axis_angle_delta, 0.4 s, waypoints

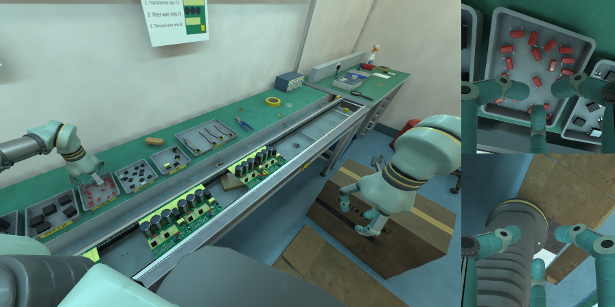R 419 -159 280, 1 0 -100, -46 -89 0, 44, tips 0 -31 146, 26 15 146, -26 15 147. L 299 709 124, 1 5 -100, 94 34 3, 25, tips 0 24 133, 16 -9 133, -17 -9 133. Base. Head 22 42. Camera 93 69 686, 69 26 -67, 38 -93 3

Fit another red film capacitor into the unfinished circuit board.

right position: 0.0 0.0 0.0; rotation: 0.88 -0.43 0.21 0.1; gripper: 4.5; thumb: 0.0 0.0 0.0; index: 0.0 0.0 0.0; middle: -0.1 0.0 0.0
left position: -0.6 -1.0 -0.4; rotation: -0.88 0.25 0.40 2.8; gripper: 1.9; thumb: 0.0 -0.4 -0.1; index: -0.3 0.2 -0.1; middle: 0.4 0.2 -0.1
base: 0.0 0.0 0.0
head: -0.1 0.0
